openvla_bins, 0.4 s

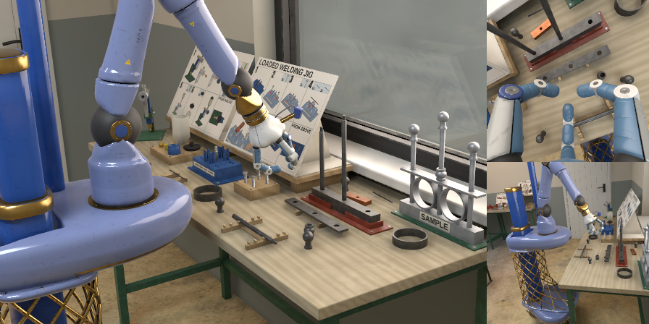R 108 12 1751, 49 76 42, -36 62 -70, 30, tips 0 -23 133, 20 12 133, -20 12 133. Base. Camera 710, -5 -95 -31

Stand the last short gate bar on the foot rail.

95 131 95 130 160 193 54 128 128 128 128 128 128 128 128 128 128 128 128
